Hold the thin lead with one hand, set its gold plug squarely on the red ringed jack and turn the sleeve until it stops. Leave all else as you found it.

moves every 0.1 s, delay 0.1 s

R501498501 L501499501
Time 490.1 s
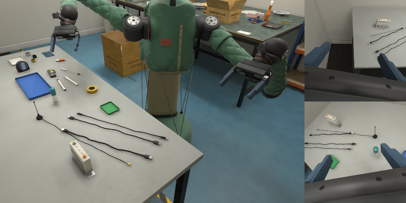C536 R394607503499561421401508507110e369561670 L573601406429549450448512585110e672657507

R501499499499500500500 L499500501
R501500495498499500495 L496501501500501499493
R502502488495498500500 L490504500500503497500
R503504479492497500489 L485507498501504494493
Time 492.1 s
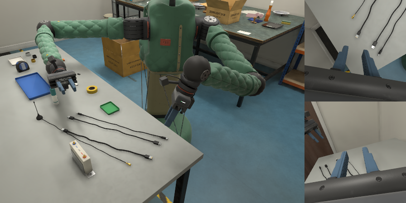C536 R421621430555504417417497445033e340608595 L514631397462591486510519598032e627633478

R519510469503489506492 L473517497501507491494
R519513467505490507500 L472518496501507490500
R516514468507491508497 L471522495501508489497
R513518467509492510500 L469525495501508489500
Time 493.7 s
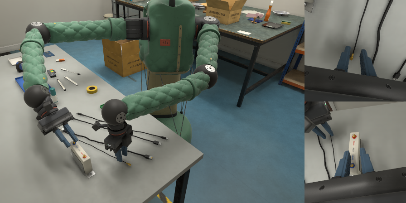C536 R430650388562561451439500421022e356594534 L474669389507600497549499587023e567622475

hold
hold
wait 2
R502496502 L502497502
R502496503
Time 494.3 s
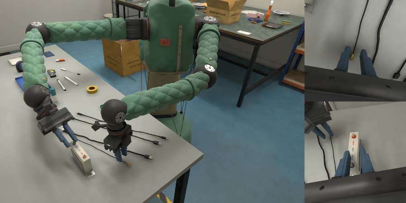C536 R430650388562561451439500421022e356593534 L474669389507600497549500587023e566622475

hold
hold
hold
L501499502500500501497
L500501502500502501500
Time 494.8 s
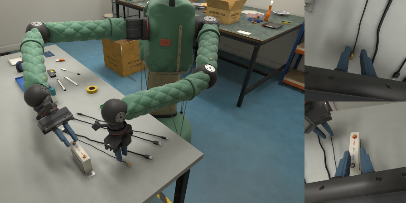C536 R430649389562561451439500421022e356593535 L474669390506600497549500587023e567622475

L500503502500503500500
L499503502500503500500
L499504502499503500500
L500504501
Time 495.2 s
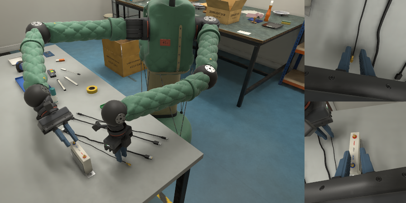C536 R430649389562561451439500421022e356593535 L474670390506600497552500585020e567623475

L500504501
L501503501500500500497
L501504502
L501503502
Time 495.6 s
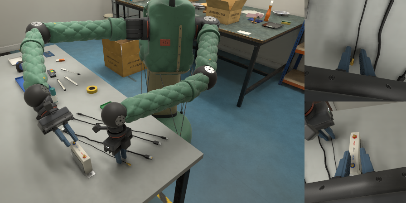C536 R430649389562561451439500421022e356593535 L473673390506600496553500585017e566624476

L501503502
L501502501
L501498502
hold
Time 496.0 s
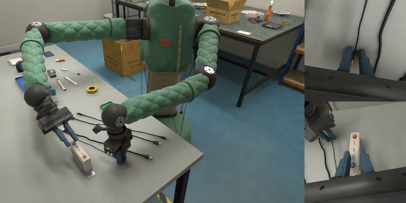C536 R430649389562561451439499421022e356593535 L473674390506600496553500585017e566624476

hold
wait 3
L501498501
L501498501500500501497
hold
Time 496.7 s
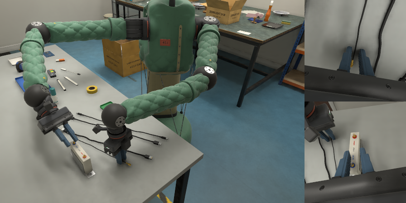C536 R430649389562561451439500421022e356593535 L473674390506600496553500585017e566624476

L502498501500500500500
L501498502500500500497
L501498502500500500497
L501498502500500500497
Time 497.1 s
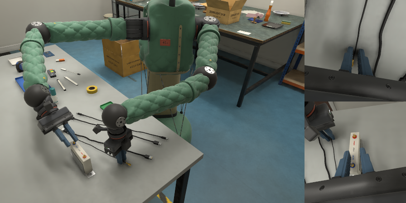C536 R430649389562561451439500421022e356593535 L473674390505600496553500585011e567625476

L501498501500500500497
hold
L501498502500500500497
hold
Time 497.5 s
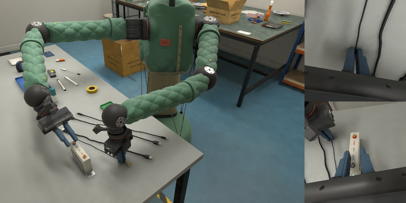C536 R430649389562561451439500421022e356593535 L473674390506600496553500585006e566624476

hold
L501498501
hold
hold
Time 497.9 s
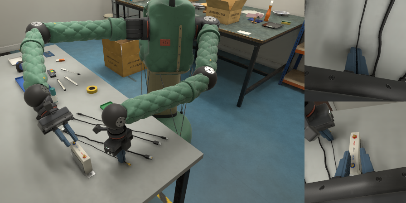C536 R430649389562561451439500421022e356593535 L474674390506600496553500585002e567624476

hold
L501497502
L501494502
L501490501
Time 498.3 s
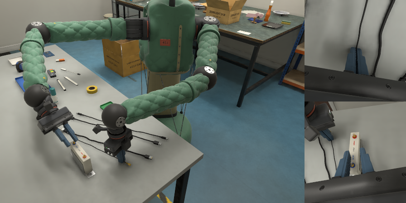C536 R430649389562561451439500421022e356593535 L473674390506600496553500585002e567624476

L499483500500500502500
L497478500501499504500
L495473499502498506500
L493471497502498509500
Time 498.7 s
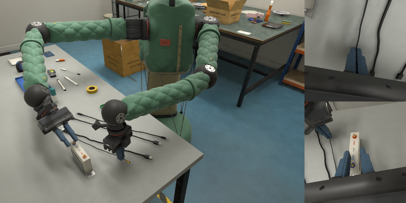C536 R430649389562561451439500421022e356593535 L473668389503600497553501585002e567622475

L490471495503497512500
L488472493504496515500
L486473492505496517500
L486475492505496518500
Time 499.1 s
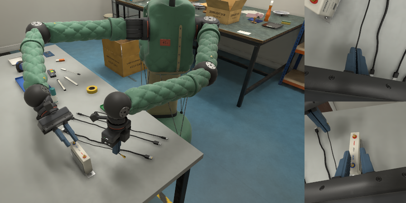C536 R430649389562561451439500421022e356593535 L468657387488599502549504587002e565618475

L485476492505495518500
L485477493505495518500
L485479495504495518500
L487481496504495518500
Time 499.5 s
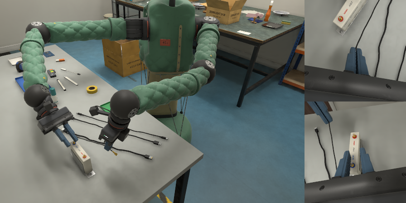C536 R430649389562561451439500421022e356593535 L462648383464593508541509591002e563616476

L488485496505495518500
L488487497505496518500
L488490499505496518500
L489491500505495518500
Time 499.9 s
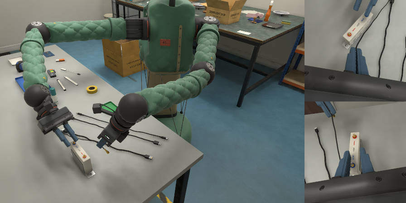C536 R430649389562561451439500421022e356593535 L455642380439578511532511594002e563621476

L489491500505495518500
L489491500505495518500
L489491500504495518500
L490491499505495519500
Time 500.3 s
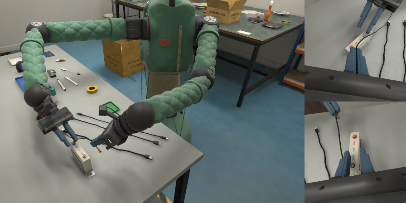C536 R430649389562561451439500421022e356593535 L451639380423563512524510597002e565627477

L490491499505496519500
L490494500505496518500e481516509
L491497501505495518500
L492499502505495518500
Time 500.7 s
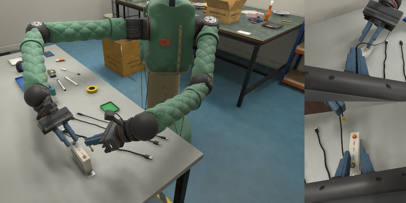C536 R430649389562561451439500421022e356593535 L446637379409540511515508599002e564637479

L493500502504495517500
L494501503504496516500
L496502503504496514500
L497502503503497512500
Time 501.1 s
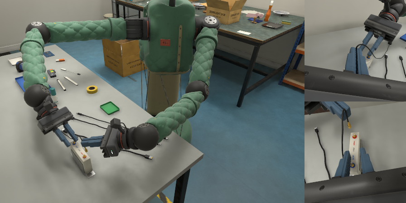C536 R430649389562561451439500421022e356593535 L443638379402517506507503600002e562649483

L498501502502498508500
L499499502501499505500
hold
hold
